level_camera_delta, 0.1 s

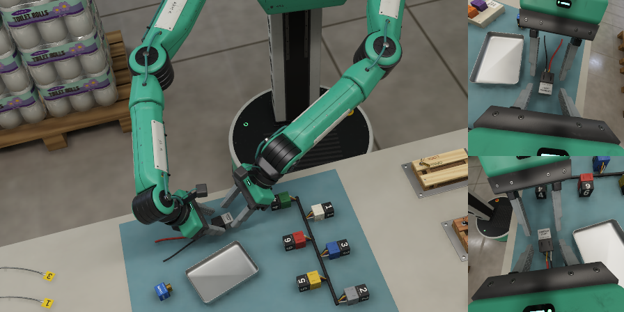R -160 1269 789, 55 79 26, 42 1 -91, 54. L -119 1268 809, -62 73 -28, -41 0 91, 54. Camera 1308, -7 79 61, 100 9 0

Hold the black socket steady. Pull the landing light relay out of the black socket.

R502514503 L499514500500500500500
